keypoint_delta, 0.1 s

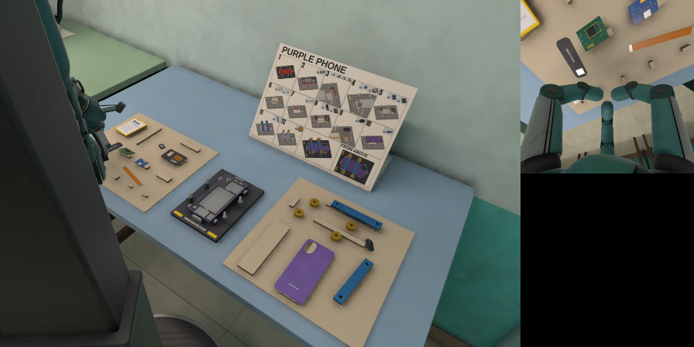R -419 669 781, 0 100 0, -7 0 -100, 14, tips 0 -15 136, 13 8 136, -13 8 136. Base. Camera 719, 4 68 73, 100 -6 0

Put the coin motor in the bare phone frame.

R477512505494499506499500496t500500500i500500500m500500500 B500500500
